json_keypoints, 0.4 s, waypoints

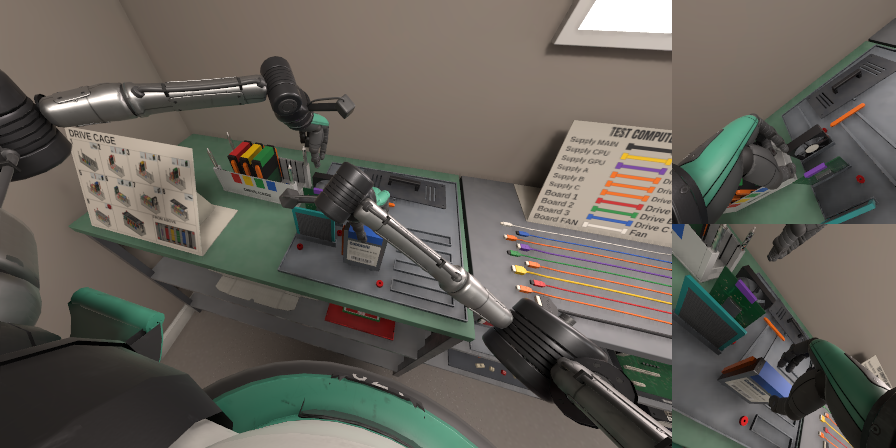R 409 52 172, 3 -23 -97, 100 5 2, 45, tips 15 17 124, 24 76 126, 6 77 125, -10 40 61, -22 39 55. L 543 203 235, 0 0 -100, -100 0 0, 9, tips 15 -30 124, 15 -63 125, 6 -44 75, -10 -40 66, -21 -39 59. Base. Head 17 49. Camera 87 23 564, 61 19 -77, 28 -96 -1
{"right": {"points": [405.2, 79.5, 288.8, 376.3, 50.6, 171.4, 440.8, 53.8, 172.5], "thumb": [14.6, 16.8, 124.5], "index": [24.2, 76.2, 125.5], "middle": [6.0, 76.6, 125.2], "ring": [-9.6, 40.3, 61.4], "little": [-21.8, 39.4, 55.5]}, "left": {"points": [543.0, 203.5, 355.1, 528.3, 203.2, 235.2, 557.0, 203.3, 235.1], "thumb": [14.7, -29.7, 124.4], "index": [15.2, -63.4, 125.4], "middle": [6.3, -43.5, 74.7], "ring": [-9.9, -40.3, 66.2], "little": [-21.3, -39.4, 59.4]}, "base": [0.0, 0.0, 0.000], "head": [0.288, 0.849]}

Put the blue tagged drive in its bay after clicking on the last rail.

{"right": {"points": [390.0, 74.5, 299.7, 379.0, 32.0, 183.4, 434.5, 65.9, 183.9], "thumb": [14.7, 17.0, 124.5], "index": [23.4, 76.2, 125.6], "middle": [6.0, 76.8, 125.0], "ring": [-9.6, 40.3, 64.1], "little": [-21.5, 39.4, 59.2]}, "left": {"points": [543.0, 202.6, 355.1, 528.2, 202.3, 235.1, 557.1, 202.4, 235.0], "index": [15.3, -63.1, 125.1], "middle": [6.2, -43.4, 74.7], "ring": [-10.1, -40.6, 65.9], "little": [-21.0, -39.4, 59.4]}, "base": [0.0, -0.5, 0.000], "head": [0.287, 0.847]}
